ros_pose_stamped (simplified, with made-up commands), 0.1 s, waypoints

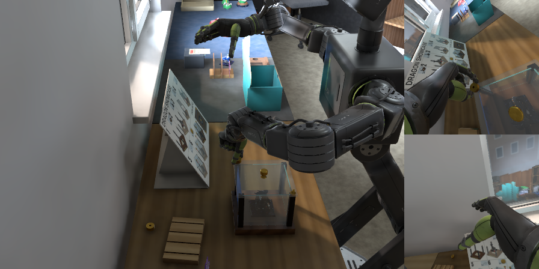R 455 -92 1277, 50 72 -47, 86 -36 35, 96, tips 15 -12 123, 21 106 124, 4 106 125, -13 107 122, -28 104 102. L 390 76 975, 0 0 -100, -16 99 0, 2, tips 1 -35 124, 29 -60 125, 7 -45 69, -9 -41 62, -21 -41 56. Camera 480 1144 1754, 1 -84 -54, -100 0 -2
right_pose: {position: {x: 0.4549, y: -0.0923, z: 1.2774}, orientation: {x: -0.663, y: -0.546, z: -0.493, w: 0.140}}
right_gripper: {position: 0.0960}
right_thumb: {thumb_x: 0.0149, thumb_y: -0.0120, thumb_z: 0.1231}
right_index: {index_x: 0.0211, index_y: 0.1056, index_z: 0.1242}
right_middle: {middle_x: 0.0039, middle_y: 0.1063, middle_z: 0.1253}
right_ring: {ring_x: -0.0125, ring_y: 0.1067, ring_z: 0.1216}
right_little: {little_x: -0.0281, little_y: 0.1044, little_z: 0.1022}
left_pose: {position: {x: 0.3898, y: 0.0763, z: 0.9748}, orientation: {x: 0.078, y: -0.997, z: -0.001, w: 0.002}}
left_gripper: {position: 0.0024}
left_thumb: {thumb_x: 0.0006, thumb_y: -0.0351, thumb_z: 0.1241}
left_index: {index_x: 0.0292, index_y: -0.0603, index_z: 0.1254}
left_middle: {middle_x: 0.0067, middle_y: -0.0447, middle_z: 0.0690}
left_ring: {ring_x: -0.0093, ring_y: -0.0406, ring_z: 0.0618}
left_little: {little_x: -0.0215, little_y: -0.0408, little_z: 0.0557}

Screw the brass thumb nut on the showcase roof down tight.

right_pose: {position: {x: 0.4551, y: -0.0927, z: 1.2773}, orientation: {x: -0.662, y: -0.546, z: -0.493, w: 0.139}}
left_pose: {position: {x: 0.3899, y: 0.0762, z: 0.9734}, orientation: {x: 0.077, y: -0.997, z: 0.001, w: 0.005}}
left_gripper: {position: 0.0127}
left_thumb: {thumb_x: 0.0056, thumb_y: -0.0273, thumb_z: 0.1241}
left_index: {index_x: 0.0239, index_y: -0.0680, index_z: 0.1254}
left_middle: {middle_x: 0.0066, middle_y: -0.0448, middle_z: 0.0684}
left_ring: {ring_x: -0.0093, ring_y: -0.0406, ring_z: 0.0610}
left_little: {little_x: -0.0210, little_y: -0.0408, little_z: 0.0549}
